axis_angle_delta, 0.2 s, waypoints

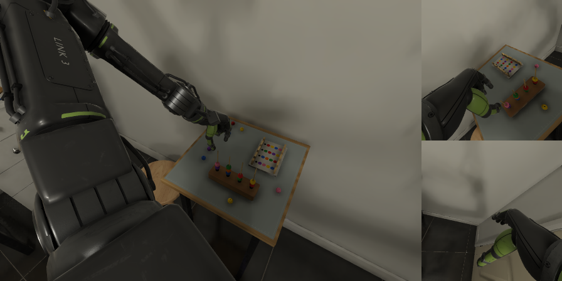R 465 -265 395, 0 0 -100, 100 0 0, 96, tips 15 -12 123, 21 106 124, 4 106 125, -13 107 122, -28 104 102. L 376 399 165, 1 -16 -99, -100 -8 1, 25, tips 15 -19 124, 15 -75 125, 6 -43 74, -10 -41 64, -22 -39 59. Base. Head 51 46. Camera 72 64 636, 43 55 -72, 78 -62 0

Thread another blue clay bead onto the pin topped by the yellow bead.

right position: 0.0 0.0 -0.1; rotation: 0.64 0.65 -0.40 0.1
left position: -0.1 1.6 -0.7; rotation: 0.00 0.01 1.00 9.0; thumb: 0.0 0.0 0.0; index: 0.0 0.1 0.0; middle: 0.0 0.0 0.0; ring: 0.0 0.1 0.1; little: 0.0 0.0 0.1
base: 0.0 0.0 0.0
head: -0.1 0.0
